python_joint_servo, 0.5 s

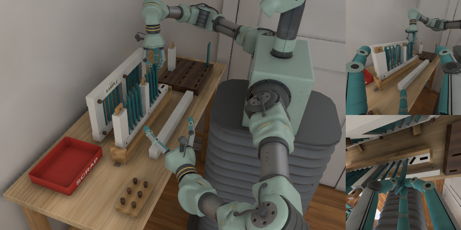R joints 91 38 -74 94 -126 129 -27, 500 -179 190, -9 14 -99, -77 -64 -2, 4, tips 0 -13 146, 6 5 144, -7 5 144. L joints 58 99 -101 138 -126 -41 -36, 321 235 197, 56 -83 6, -74 -46 50, 142, tips 0 82 147, 71 -41 147, -71 -41 147. Torso joints 342. Base. Camera 124 945 847, 20 -76 -61, -96 -27 2
right.servo_j([1.588, 0.660, -1.286, 1.641, -2.192, 2.252, -0.475])
right.gripper.move(0.004)
right.move_thumb(0.000, -0.013, 0.146)
right.move_index(0.006, 0.005, 0.144)
right.move_middle(-0.007, 0.005, 0.144)
left.servo_j([1.006, 1.733, -1.762, 2.411, -2.202, -0.723, -0.634])
left.gripper.move(0.142)
left.move_thumb(0.000, 0.082, 0.147)
left.move_index(0.071, -0.041, 0.147)
left.move_middle(-0.071, -0.041, 0.147)
torso.move(0.342)
base.move(0.000, 0.000, 0.000)

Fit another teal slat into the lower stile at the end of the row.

right.servo_j([1.578, 0.662, -1.285, 1.649, -2.193, 2.245, -0.469])
right.gripper.move(0.009)
right.move_thumb(0.000, -0.016, 0.146)
right.move_index(0.009, 0.006, 0.144)
right.move_middle(-0.010, 0.006, 0.144)
